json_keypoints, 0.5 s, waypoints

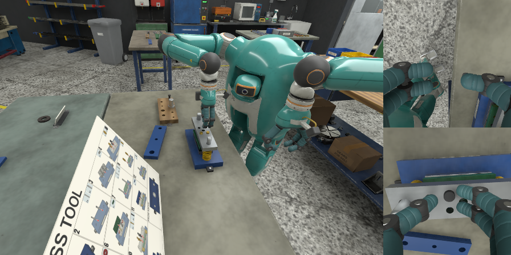R 378 27 119, 0 3 -100, 44 90 3, 22, tips 0 -20 146, 12 19 147, -12 19 147. L 348 330 176, 0 0 -100, 89 -45 0, 30, tips 0 24 130, 12 -23 131, -12 -23 131. Base. Camera 834 517 553, -51 -65 -57, -80 60 3
{"right": {"points": [377.0, 24.0, 238.9, 368.3, 8.0, 118.4, 386.9, 46.1, 119.5], "thumb": [0.0, -20.2, 145.7], "index": [11.5, 19.5, 147.1], "middle": [-11.5, 19.2, 146.6]}, "left": {"points": [348.0, 330.5, 295.8, 369.9, 318.8, 175.8, 325.2, 341.1, 175.9], "thumb": [0.0, 23.9, 129.7], "index": [11.5, -23.1, 130.8], "middle": [-11.5, -23.3, 131.1]}, "base": [0.0, 0.0, 0.000]}

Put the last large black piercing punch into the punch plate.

{"right": {"points": [384.8, -45.5, 280.1, 376.2, -62.0, 159.6, 395.1, -23.4, 160.6], "thumb": [0.0, -20.7, 145.7], "index": [11.5, 20.1, 147.0], "middle": [-11.5, 19.3, 146.6]}, "left": {"points": [347.9, 330.5, 296.0, 369.9, 318.8, 175.9, 325.2, 341.1, 176.0], "thumb": [0.0, 24.4, 129.7], "index": [11.5, -23.5, 130.9], "middle": [-11.5, -23.9, 131.0]}, "base": [0.1, 0.0, 0.000]}
